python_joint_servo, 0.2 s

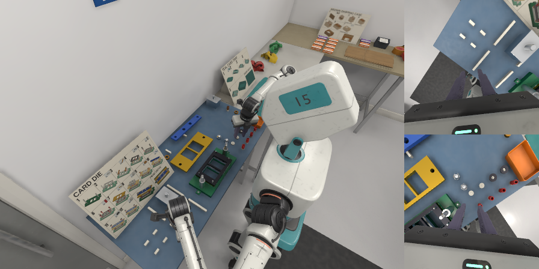R joints 122 53 -106 135 -77 88 -54, 329 -212 1015, 10 -10 -99, -72 -69 -1, 37. L joints 132 91 -118 128 98 -101 83, 311 385 1001, 0 0 -100, 70 -71 0, 38. Torso joints 372. Base. Camera 126 569 1896, 33 -57 -75, -86 -51 2
right.servo_j([2.122, 0.918, -1.855, 2.361, -1.343, 1.535, -0.950])
right.gripper.move(0.037)
left.servo_j([2.301, 1.580, -2.061, 2.232, 1.713, -1.761, 1.444])
left.gripper.move(0.038)
torso.move(0.372)
base.move(0.000, 0.000, 0.000)

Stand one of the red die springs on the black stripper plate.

right.servo_j([2.059, 1.162, -1.915, 2.422, -1.426, 1.532, -1.119])
left.servo_j([2.301, 1.580, -2.061, 2.233, 1.712, -1.761, 1.445])
